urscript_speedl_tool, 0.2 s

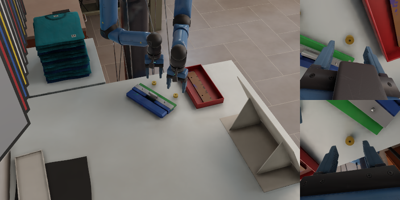R 21 1119 1317, 0 100 0, -100 0 -1, 58. L 135 1119 1218, 1 100 0, 92 0 -39, 70. Camera 1186, 0 70 71, 100 0 0

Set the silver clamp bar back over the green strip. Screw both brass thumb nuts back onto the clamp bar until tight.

speedl(in_tool([-0.004, 0.000, 0.054, 0.00, 0.00, 0.00]), a=5) # right
rq_move(146) # right
speedl(in_tool([0.000, 0.000, 0.057, 0.04, -0.02, -0.01]), a=5) # left
rq_move(146) # left
